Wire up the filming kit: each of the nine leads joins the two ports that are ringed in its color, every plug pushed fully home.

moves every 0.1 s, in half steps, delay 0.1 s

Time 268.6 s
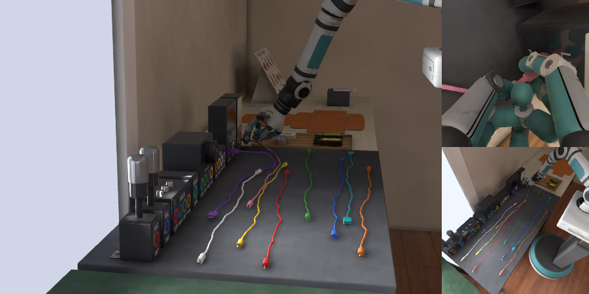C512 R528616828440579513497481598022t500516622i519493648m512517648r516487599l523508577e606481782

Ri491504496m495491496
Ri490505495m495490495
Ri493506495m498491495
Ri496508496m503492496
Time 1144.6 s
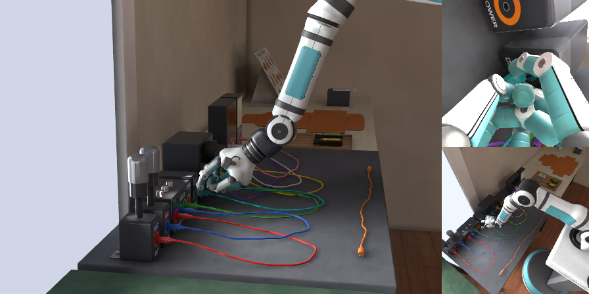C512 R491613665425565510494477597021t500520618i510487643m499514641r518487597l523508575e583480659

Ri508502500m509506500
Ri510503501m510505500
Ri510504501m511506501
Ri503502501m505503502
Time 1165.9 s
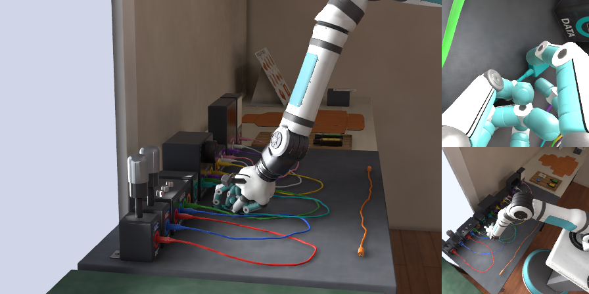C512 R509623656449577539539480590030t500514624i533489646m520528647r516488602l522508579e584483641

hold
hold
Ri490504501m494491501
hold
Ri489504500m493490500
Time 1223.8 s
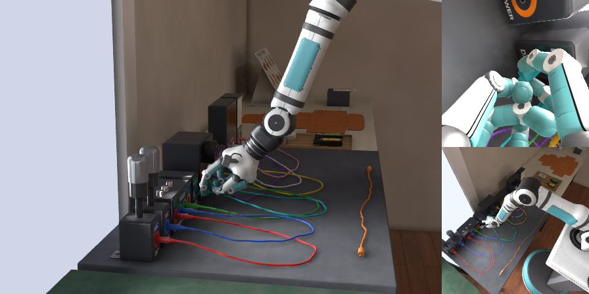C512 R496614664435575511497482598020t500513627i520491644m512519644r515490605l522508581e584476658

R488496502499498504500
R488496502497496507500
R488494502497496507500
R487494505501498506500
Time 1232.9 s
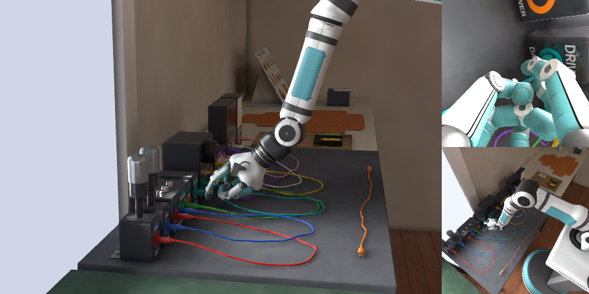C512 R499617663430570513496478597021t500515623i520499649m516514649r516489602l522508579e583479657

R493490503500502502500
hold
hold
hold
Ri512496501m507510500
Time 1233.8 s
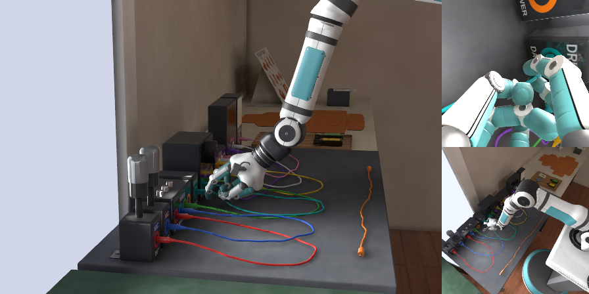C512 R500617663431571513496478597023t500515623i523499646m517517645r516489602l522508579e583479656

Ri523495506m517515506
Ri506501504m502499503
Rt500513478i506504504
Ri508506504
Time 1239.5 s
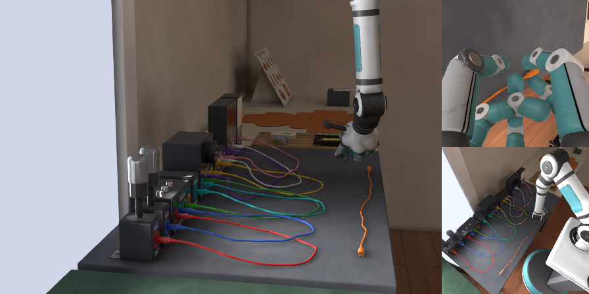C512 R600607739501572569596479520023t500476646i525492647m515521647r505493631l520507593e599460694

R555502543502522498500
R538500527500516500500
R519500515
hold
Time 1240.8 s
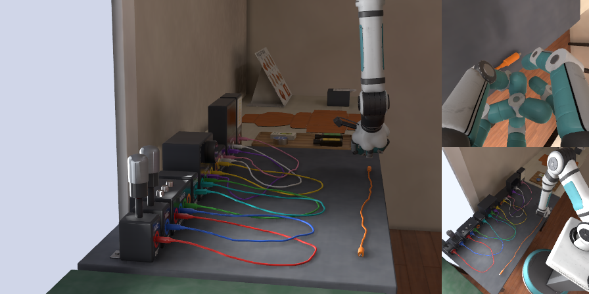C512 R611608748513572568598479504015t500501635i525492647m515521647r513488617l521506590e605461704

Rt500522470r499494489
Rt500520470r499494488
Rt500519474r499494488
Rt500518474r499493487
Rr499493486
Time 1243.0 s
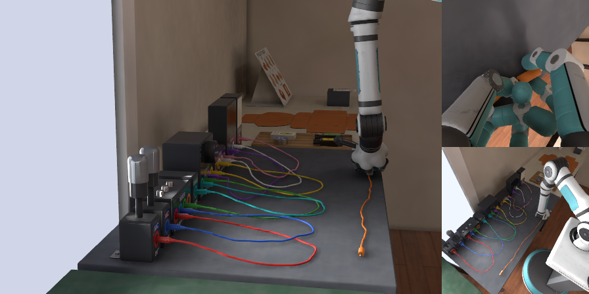C512 R613623754516571569598478500021t500513627i525492647m515521647r514491605l522508582e602477712

hold
Rt500515476
hold
Ri490503500m494492500
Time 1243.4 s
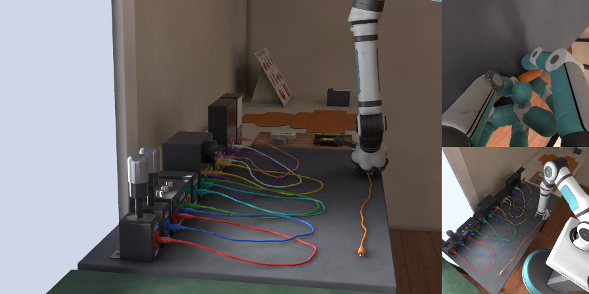C512 R613623754516571569598478500021t500513626i525492647m515521647r514490605l522508582e602477712

Rt500515475
Rt500515474
Ri489504498m493490497
Ri485506495m491487494
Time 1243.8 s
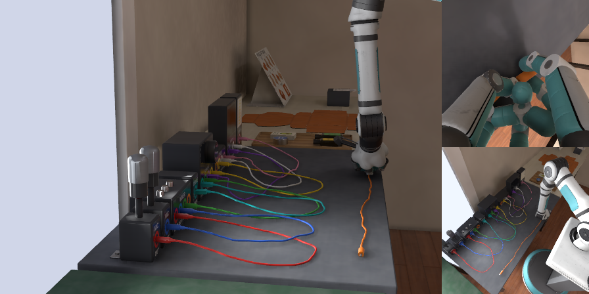C512 R613622754516570569598478500018t500512626i520493649m512518649r514490605l522508581e602477711

Rt500516476i483507493
Ri480508489
Ri482508489
Ri484508490
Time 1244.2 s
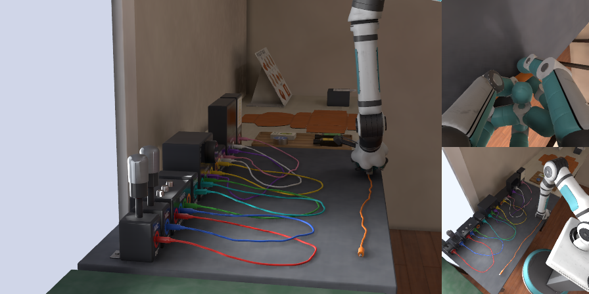C512 R613622754515570570598478500017t500513627i517494649m510516649r514490605l522508581e602476711

R504508497
hold
hold
hold
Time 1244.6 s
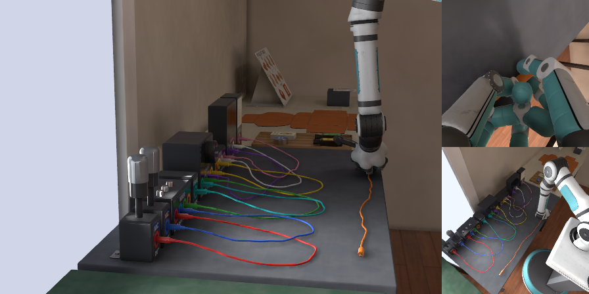C512 R613622754516570570598478500017t500513626i516494648m510516649r514490605l522508581e602477711

R504506497
R504502497
R504498497
R504494497i500501498
R503490495t500515474i503502499
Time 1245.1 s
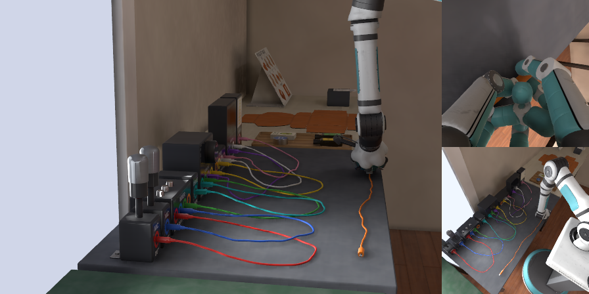C512 R613621754516570570598478500016t500513627i513494646m507516648r514490605l522508581e602475711

R504484497i507505499
Rt500515476i506509499
Rt500521470i503512500
R500498500i497512499
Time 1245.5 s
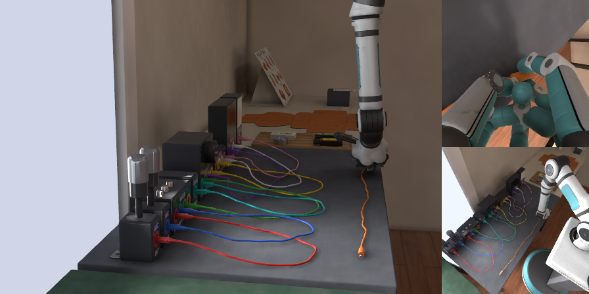C512 R613619754516571569598478500013t500513626i521495647m504512646r514490605l522508581e603473711

hold
R502498500
Rt500513475i486492496
hold
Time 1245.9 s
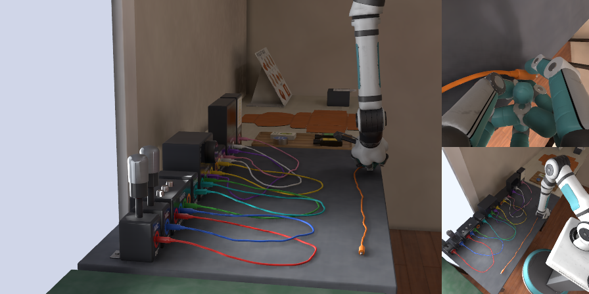C512 R613619754516571569598478500014t500515627i524500649m504512646r515491605l522509581e603473711

Rt500513478i488496496
Ri496504498m500495499
Rt500514477i498504499m500496498
Rt500514476i498502499m499496498
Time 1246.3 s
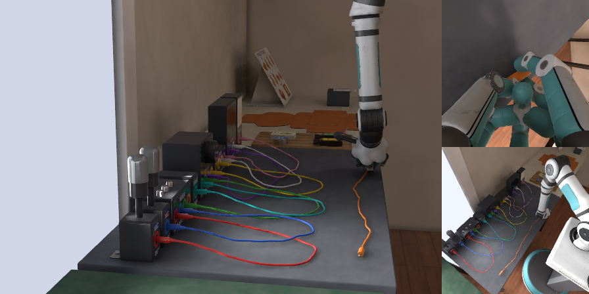C512 R613619754516571569598478500013t500514626i516490648m504511645r515490604l522508581e603473711

hold
hold
R497498505500494500500
R492500510500486500500
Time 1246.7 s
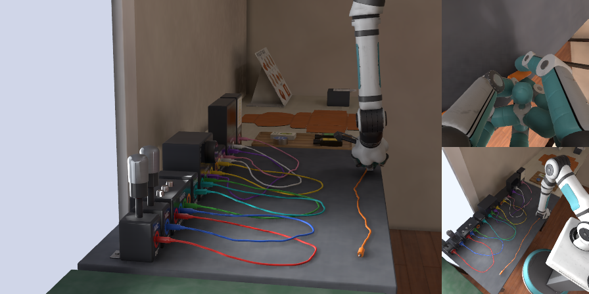C512 R613619754515571569598478501012t500514625i517490648m504510645r515490604l522508581e603473711

R485500515500478500500i495500498
R481500520500472500500i493498497
R478500522500468502500t500514476i492498497
R480500522500468502500t500514475i494499497
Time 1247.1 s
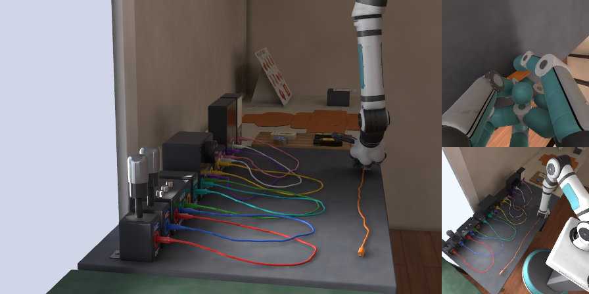C512 R609619757505571571596478515012t500514626i515488648m504510645r515490604l522508581e605473714

R483500519500476500500i496499499m499497499
R490500514500484500500m499498499
R495498507500490500500
hold
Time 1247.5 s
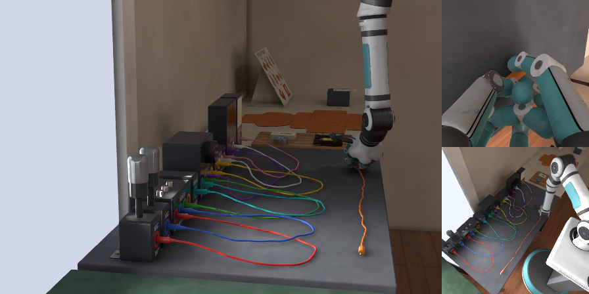C512 R605620761492571570592478532012t500513625i510484646m504509645r515489603l522508580e609474718

hold
hold
Rt500514475
hold
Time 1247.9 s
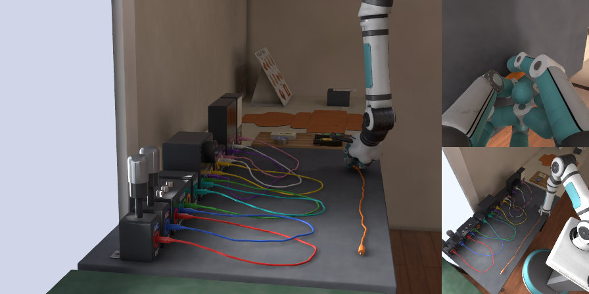C512 R605620762491571570591478534012t500514625i510484646m504509645r515490603l522508580e610474719

R502500498
Rt500514476
hold
hold
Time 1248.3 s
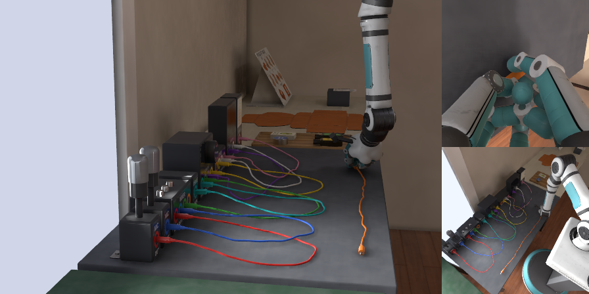C512 R605620761491571570591478534012t500514625i510484646m504509645r515489603l522508580e609474719

R498502502496498501500
R497506507492496500500
R498508509492496500500
R499512506492496500500
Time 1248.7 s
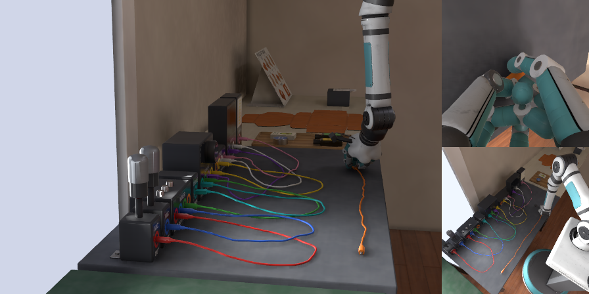C512 R604620762490573567591479536012t500513624i509485645m503509645r515489603l522508580e611473719

Ri500499501r497494490
R503512504
R503512504497500496500
Rt500514476i498499500
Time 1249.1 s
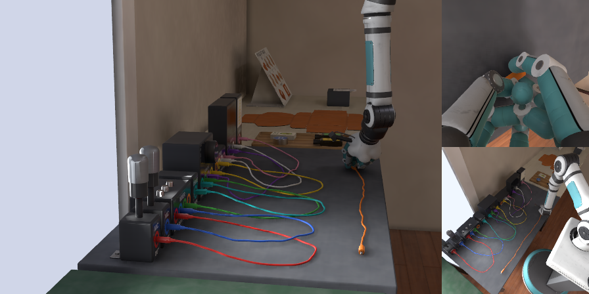C512 R604621763488575566590480538012t500514625i511486646m503510645r515489603l522508580e612472721

hold
Ri510497500m506508500
hold
Rt500514477i510497499m506508500
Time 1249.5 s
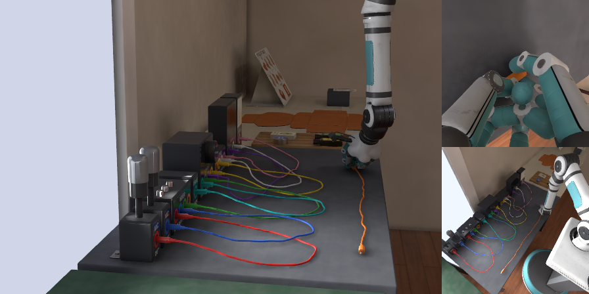C512 R604621763489575565590480539016t500514624i516485645m507514644r515489603l522508580e612473721

Rt500520469i510496499m506508499
Ri508496500m506508498
R504502499t500520469i501499501m505508499
Rt500520469i497501502m503504500
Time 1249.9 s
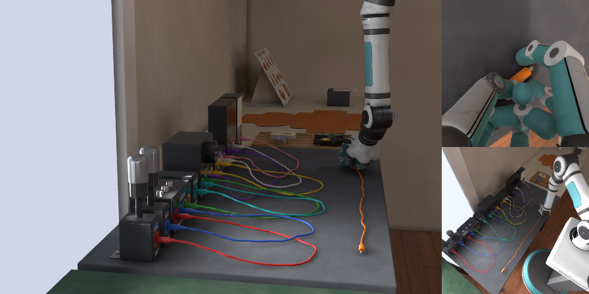C512 R604622763489575565590480539024t500516625i525481645m513523643r515490603l522508580e612473721

Rt500520469
Rt500520469
Rt500520469
Ri498501500
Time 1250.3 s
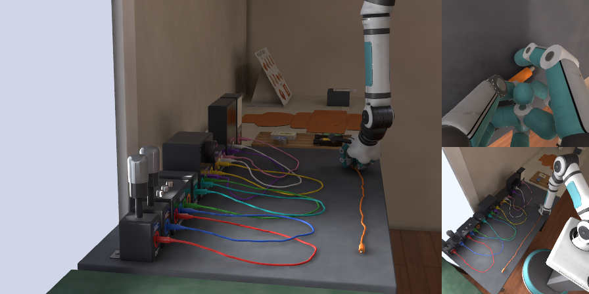C512 R604622763489575565590480539027t500517626i522482646m514525643r515491604l522508580e612473721

Ri497501499
Ri496501499
hold
R504498497t500520468i495501499
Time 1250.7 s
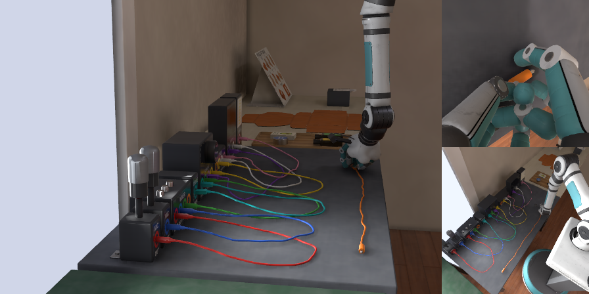C512 R604622763489575565590480539027t500518626i521483646m514525643r515491604l522509580e612473721

R504484497
R503466493500498500500
R505452483504496501500i502503500m500499501
R509448474506496501500i506505501m501498502
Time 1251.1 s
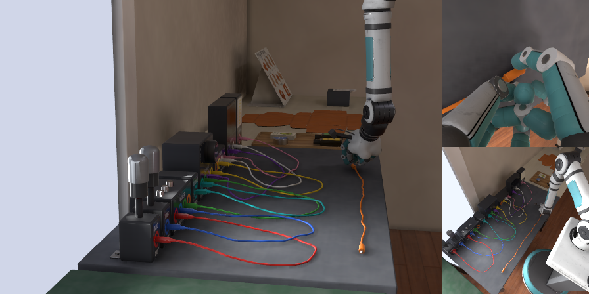C512 R604617762488575565590480539027t500518627i517484645m514525643r516491604l522509580e613469720

R509452470506494501500i507506501m501497503
R507458474506494501500i505505501
R507474484
Ri502502500
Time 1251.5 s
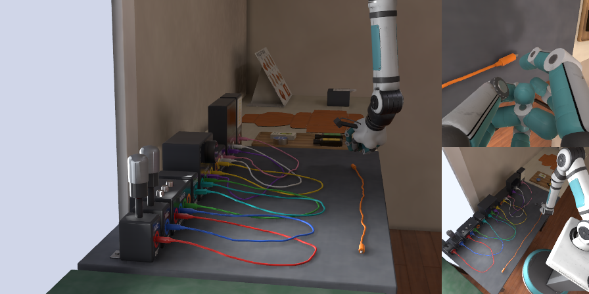C512 R606607756486572568588478542026t500519627i524491646m516522646r516492604l522509580e614460715

hold
hold
R498508502502504502500
R495516505504510501500
R492524510506518501500
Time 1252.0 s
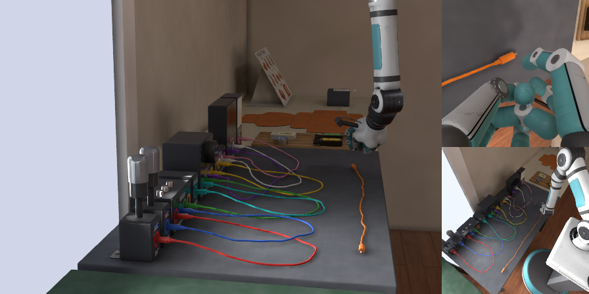C512 R605609757487571569589478540026t500519627i525492646m516522646r516492604l522509580e612463715

R492532514508522500500
R492536514508522500500
R494536511508520500500
R496534509506514501500
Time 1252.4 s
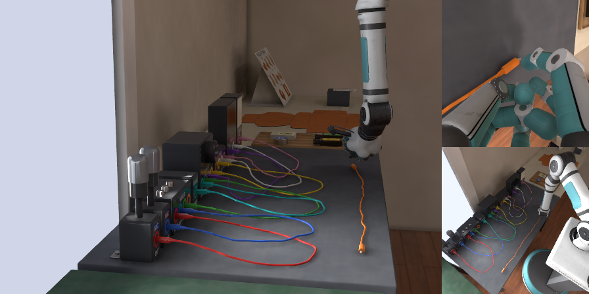C512 R604615759496568573594477526026t500519627i525492646m516522646r516491603l522509579e606470713

R499530504502508502500
R500526502
R500522500500500500500
R502514500
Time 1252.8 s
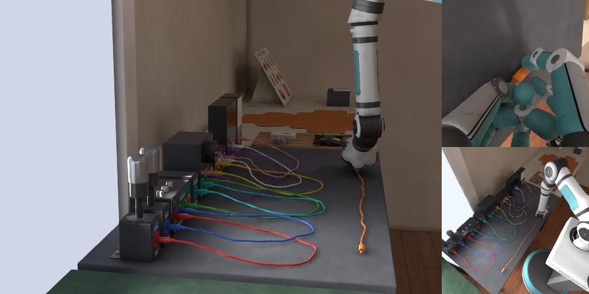C512 R603622761501566575596477519027t500519626i525492646m516522646r516491603l522509579e603479714

hold
R502504500
hold
hold
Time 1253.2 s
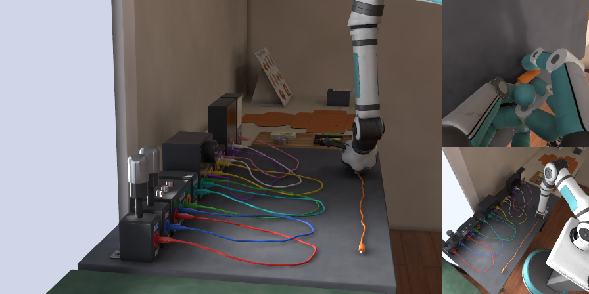C512 R603623761501566575595477519027t500520625i525492646m516522646r516491602l523509578e603480714

hold
hold
hold
hold
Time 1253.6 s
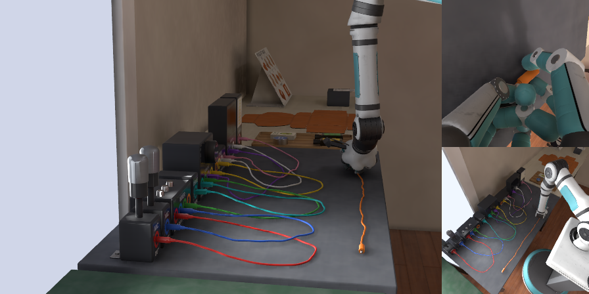C512 R603623761501567575595477519028t500520625i525492646m516522646r516491602l523509578e603480714

hold
R502504500504500499500
R504504499
hold
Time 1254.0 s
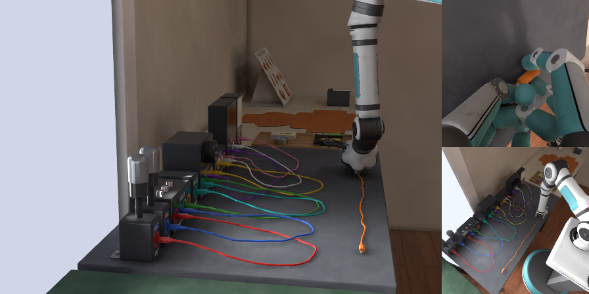C512 R603623761501566575595477519028t500520626i525492646m516522646r517491602l523509578e602480714

hold
hold
hold
hold
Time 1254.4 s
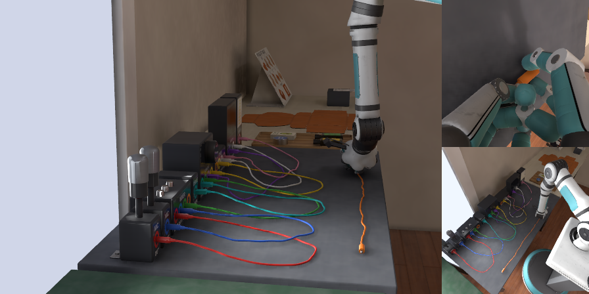C512 R603623761501566575595477519028t500520625i525492646m516522646r517491602l523509578e602480714

R504502499
R504488497
R503474493500500500500
R501460482496500501500
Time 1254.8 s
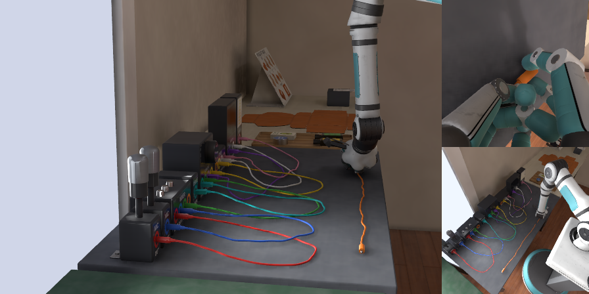C512 R603622761502566575595477519028t500521624i525492646m516522646r517491601l523509578e603479713

R499454472492500501500
R500458469490500500500
R499466474490500500500
R499480484
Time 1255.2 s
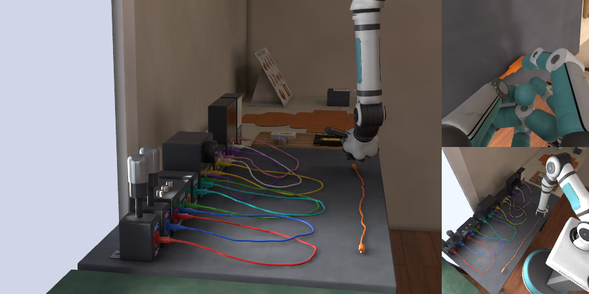C512 R603613755501571571595478520028t500521624i525492646m516522646r517491601l523509578e605466708

hold
hold
hold
hold
Rt500511482r494495507
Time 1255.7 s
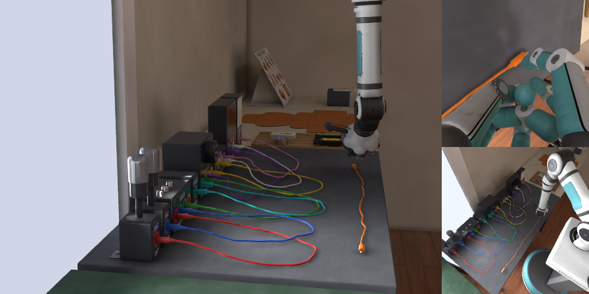C512 R603611753501572570596479520028t500521624i525492646m516522646r517491602l523509578e605465708

Rt500495501r492497510
Rt500479515r491498511
Rt500483508r491499512
Rt500482507r494501510
Rt500483505r498501508
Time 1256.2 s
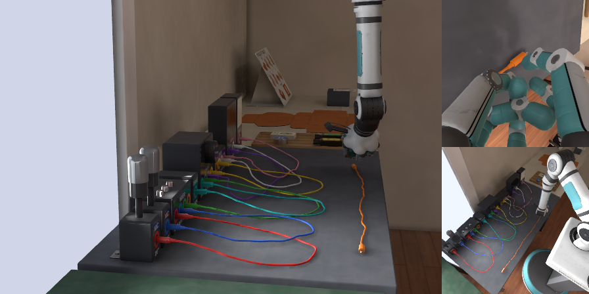C512 R603612753501572570596479520013t500502636i525492646m516522646r509489616l521507589e605465708

Rt500483504r499502507
Rt500489501r499502507
Rr498502507
Rt500499499r498503507
